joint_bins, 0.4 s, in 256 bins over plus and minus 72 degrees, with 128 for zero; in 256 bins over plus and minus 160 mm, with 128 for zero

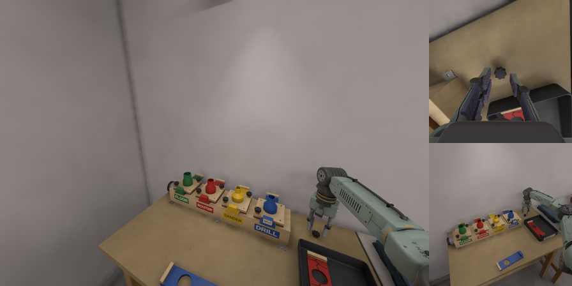R joints 44 100 -92 64 100 -92 41, 856 -134 50, 0 0 -100, -36 -93 0, 38. Torso joints 594. Base. Camera 240 42 570, 85 43 -29, 45 -89 0

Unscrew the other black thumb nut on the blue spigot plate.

125 139 133 124 136 118 129 80 127 128 128 128
